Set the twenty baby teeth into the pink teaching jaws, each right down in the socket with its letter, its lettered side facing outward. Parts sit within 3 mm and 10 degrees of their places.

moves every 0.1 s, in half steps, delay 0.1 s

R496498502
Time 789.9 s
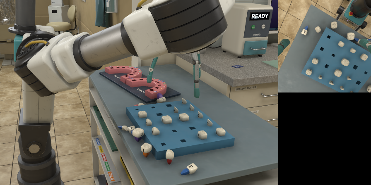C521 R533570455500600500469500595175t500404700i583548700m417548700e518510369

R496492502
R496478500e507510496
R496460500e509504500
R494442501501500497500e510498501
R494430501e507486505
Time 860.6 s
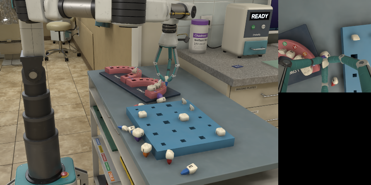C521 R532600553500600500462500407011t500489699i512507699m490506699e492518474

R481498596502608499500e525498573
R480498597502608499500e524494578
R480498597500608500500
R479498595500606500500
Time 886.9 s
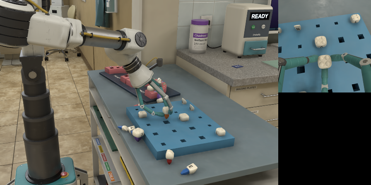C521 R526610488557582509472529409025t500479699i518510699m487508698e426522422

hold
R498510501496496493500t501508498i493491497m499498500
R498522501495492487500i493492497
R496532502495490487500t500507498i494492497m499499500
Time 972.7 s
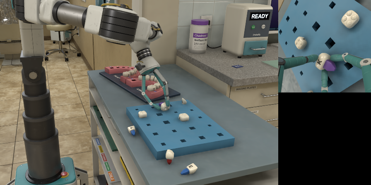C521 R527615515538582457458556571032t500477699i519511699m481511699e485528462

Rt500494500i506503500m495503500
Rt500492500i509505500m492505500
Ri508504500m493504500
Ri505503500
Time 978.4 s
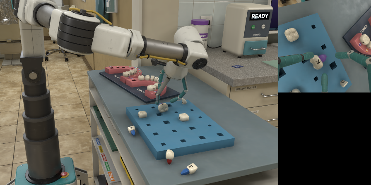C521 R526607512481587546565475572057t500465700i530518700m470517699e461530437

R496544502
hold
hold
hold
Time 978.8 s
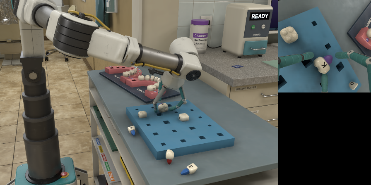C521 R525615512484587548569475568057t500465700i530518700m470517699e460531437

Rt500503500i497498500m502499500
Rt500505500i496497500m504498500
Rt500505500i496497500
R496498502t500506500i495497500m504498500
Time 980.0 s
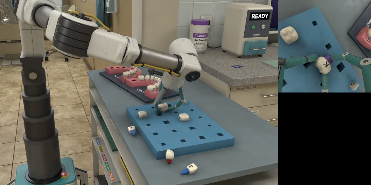C521 R525616512485587548569475568036t500476700i519511700m476515700e459531437

Rt500510497i489494496m513491496
Ri489494496m513491496
Rt500510497m514491496
Rm514490495
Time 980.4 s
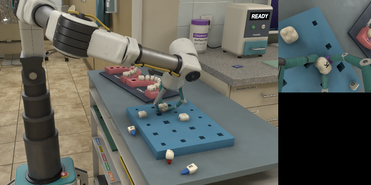C521 R525616512485587548569475568034t500477699i518511699m477514699e459531437

Ri489494496
hold
hold
R497470504500498496500
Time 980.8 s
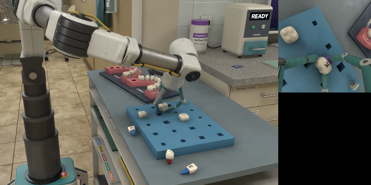C521 R525616512485587548569475568034t500477699i518511699m477514699e459531437

R498448505498492488500t500511497i488493496m515490495
R499442514494474464500m516490495
R499458523489452442500i487493495m516489495
R499476532483436425500t500512497
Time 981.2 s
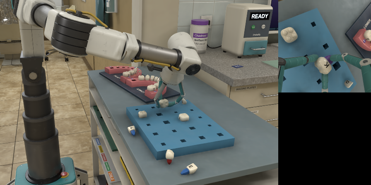C521 R525611513488588546565472571034t500477699i518511699m477514699e458530435

R499488537475426420500
R500492538470422419500
R500494538464422420500
R500496538457422423500
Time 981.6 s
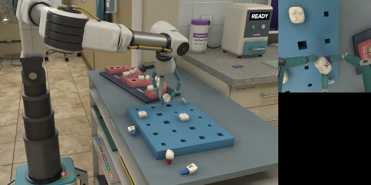C521 R527608517511593534520464591034t500477699i518510699m477514699e454527433

R499496537451422426500
R500498538446424429500e521494514
R502498538444428435500e526500518
R502502533447440444500e529506521
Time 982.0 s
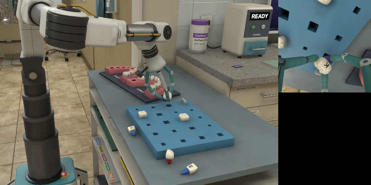C521 R529609522537591520469491595034t500477699i518510699m477514699e455527434

R502506524457454457500i486493495m517488494e525512521
R500506516471472472500e517510514
Re508500507
hold
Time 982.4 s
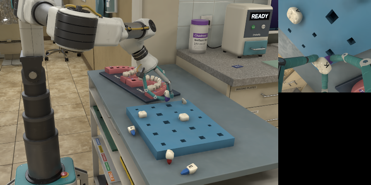C521 R531609525555583511445525580034t500477699i517511699m477514699e460528437

hold
hold
Rt499513496i486492495m518488494
R502502499t499511497i488493496m516489495
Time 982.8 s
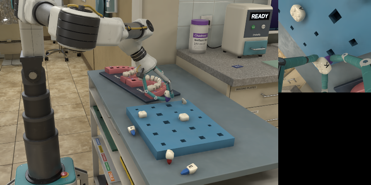C521 R532609526557582510444529578034t500477699i517511699m477514699e461527437

R509512500501502497500t499510497i490494496m514490495
R511520499503504496500t499509498i491494497m513491496
R507526501t499509498i492495497
R502522499t499508498m512491496
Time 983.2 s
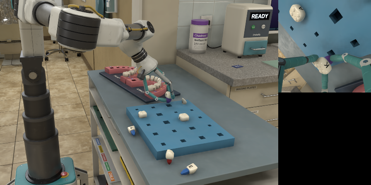C521 R533611525557581510445529579034t500477699i518511699m477514699e461528438

R495518498t499508498i492496498
R490512499t499508498m511492496
R488510499t499508498
R488506499t499508498
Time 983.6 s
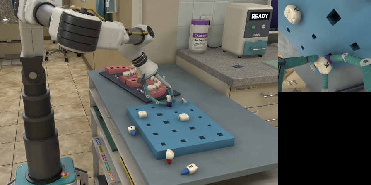C521 R533614525558581510446529579034t500477699i518511699m477514699e462529438

hold
R494500501t499508498i497498499m510490497
Rt499507499i500501500m508491498
Rt500505499i502501500m506492498
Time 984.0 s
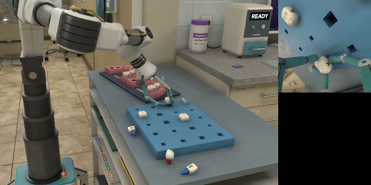C521 R532615525558581510446529579031t500477699i514509698m477514699e461529438

R496498502
Rt500504499i501501500m506494498
Rt500502499i499500500m502498499
R498494501t500499500m500501500
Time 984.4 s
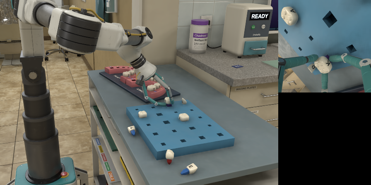C521 R532616525558581510446529579033t500477699i516510698m476514699e461529438

Ri501500500m499501500
R498492501t500498500i502501500m498501500
R496492502t500498500i503501500
R496492502t500494500i506503500m495502500
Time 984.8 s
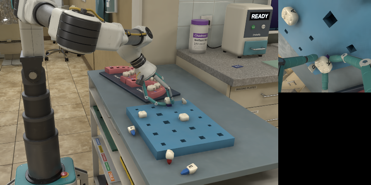C521 R532615525558581510446528579037t500475699i517510698m475516699e461529438

R499494503499500507500i508504501m497501500
R502496504497500515500i507504501m499500500
R506496503495500528500m502499500
R507498505492500536500i504502501
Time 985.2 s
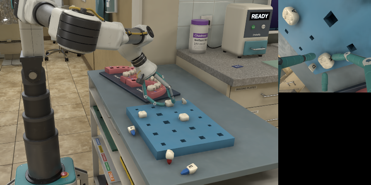C521 R532615525554583510445527579047t500469699i523514699m472517699e463529439

R510498506491500543500i505502501m501499500
R510498506491500546500i506503501
R508500507491500546500
R508500507491500546500i506503501
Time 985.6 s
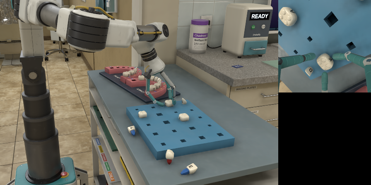C521 R532616525534594506440517578048t500469699i525514699m473516699e470529444

R508500507490500544500
R508500507491500543500
R508500507494500535500i501501500
R505500504495500528500i498499500
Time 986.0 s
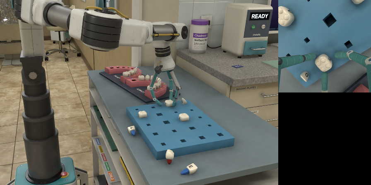C521 R533616525513599502438507578051t500469699i530517700m473516699e476530451

Ri497499500
hold
R498498501i498499500
hold
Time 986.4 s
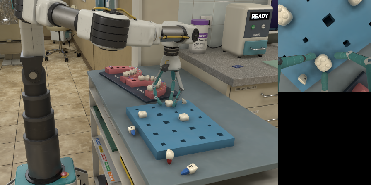C521 R533617526500600500437500578049t500469699i527516700m473516699e480531455

hold
R498498501500482500500
R498498501500460500500
R498498501500434500500
R498498501500416500500e499496498
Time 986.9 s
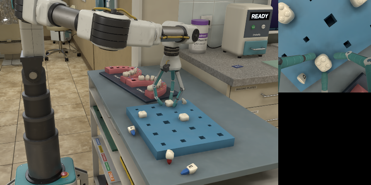C521 R533617526500600500429500570049t500469699i527515700m473516699e480531455

R499496503500404500500
R499496503500398500500
R501496502500396500500
R500498500500394500500
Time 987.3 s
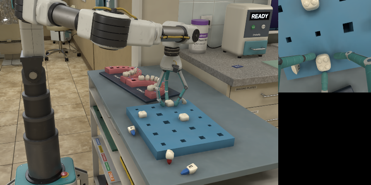C521 R533617526500600500405500533049t500469699i527515700m473516699e480530456

R500498500500394500500
R498498501500394500500e499496498
R498496501500396500500
R500496500499400498500
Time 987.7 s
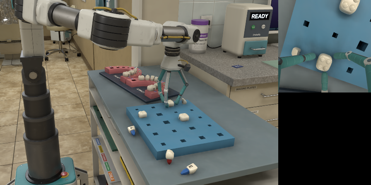C521 R533617526500600500405500469049t500469699i527515700m473516699e480530456

R500498500499414498500
R498498501500432500500t500503500i497498500m502499500
R498498501500456500500t500505500i495497500m504498500
Ri495497500m504498500
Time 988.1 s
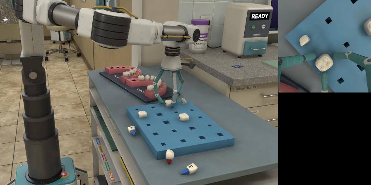C521 R534617525500600500429500430046t500471699i525514700m474515699e480530456

Rt500505500i495497500m504498500
Rt500505500i495497500m504498500
Rt500505500i495497500m504498500
Rt500505500i495497500m504498500
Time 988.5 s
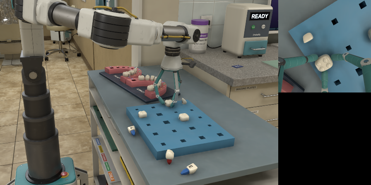C521 R534617525500600500433500425035t500477699i520511700m478513699e480530456

Rt500501500i498499499m501499500
Rt500505498i492495497m506496498
Rt500510497i486492495m512492496
Rt500513496i483490494m516490495
hold
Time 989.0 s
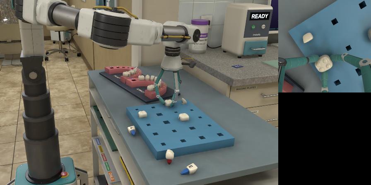C521 R534617525500600500433500425030t500479699i518510700m480512699e480530456

Rt500510497i487492495m513492496
Rt500507498i489494496m510494496
hold
hold
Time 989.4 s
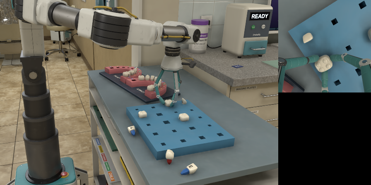C521 R534617525500600500433500425030t500479699i517510699m480512699e480530456

R496474502t500508498
R496448505500502500500
R492416511500506500500
R482402526500514500500
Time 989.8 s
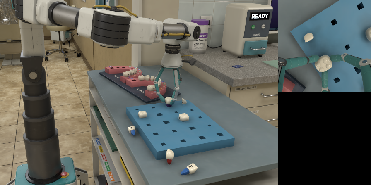C521 R534613526500600500433500426030t500479699i517510699m480512699e480529455

R464414560500534500500e519470522
R443442597500556500500
R427470626498574501500
R420486638498582501500
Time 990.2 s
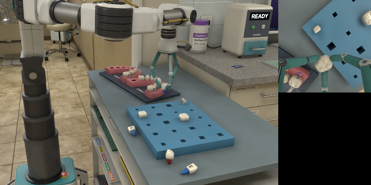C521 R528601535500600500420500440030t500479699i517510699m480512699e482525458

R416492643500586500500t500509497i488493496m513492496
R414496644500588500500t500510497i486492495m514491496
R414498644500588500500t500512497i485491495m516491495
R414498644500588500500e544506611
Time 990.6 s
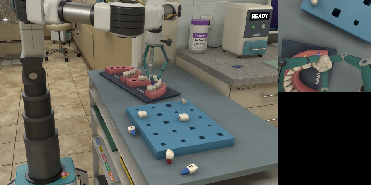C521 R515600561500600499401500488029t500479699i517510699m480512699e493525476

R414498644500588500500t500511497e539504620
R414498644500588500500m516490495
R417504638501584502500
R426512624503576501500
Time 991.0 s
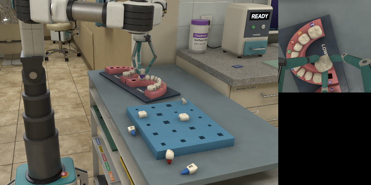C521 R504600581500600499404500530029t500480699i517510699m480512699e498526491

R445526591502558499500
R462536557502536499500
R480532527t500507498i490494497m511493497
hold
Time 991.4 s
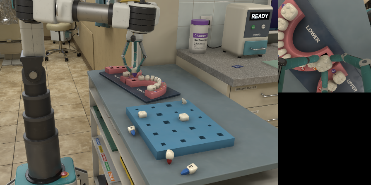C521 R496604595500600499418500557029t500479699i517510699m480512699e501529507

hold
R496498502500502500500
hold
hold
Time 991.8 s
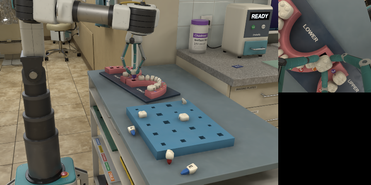C521 R495606596500600500419500559030t500479699i517510699m480512699e501530508

R498498501
hold
hold
R500498500
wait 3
R496510500500498500500
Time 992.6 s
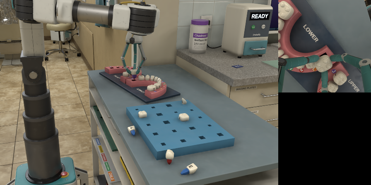C521 R495606596499600500419500559030t500479699i517510699m480512699e501530508

R494522501499496498500
R494532501
R495534503
R496534502
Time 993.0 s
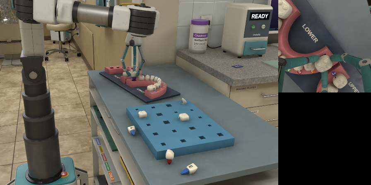C521 R495610596500600499418500557030t500479699i517510699m480512699e501532508

R496532500t500506499i492496498m509495498
R496522500t500502499i497499499m503498499
R498514501502500499500t500499500i501500500m499500500
Rt500499500i501500500m499501500
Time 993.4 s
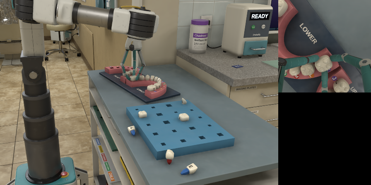C521 R495615596500600499418500557032t500478699i518511700m479512699e501534508

R498502501t500498500i502501500m498501500
Rt500498500i502501500m498501500
Rt500494500i506504500m495502500
Rt500494500i507504500m496502500
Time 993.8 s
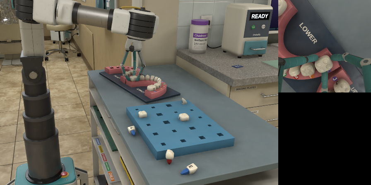C521 R495615596500600500418500557036t500476699i520512700m477513699e500535508

Rt500495500
hold
R498494501
R498474501
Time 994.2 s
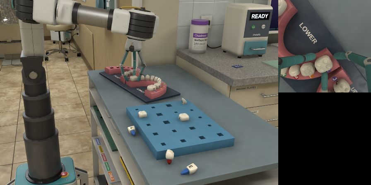C521 R495615596500600500418500557048t500470699i526515700m474515699e501535508

R496454493
R498448458501498497500
R497458415502498492500t500502501i497498500m502499500
R500474373503498489500t500504501i495497500m504498500e480472361
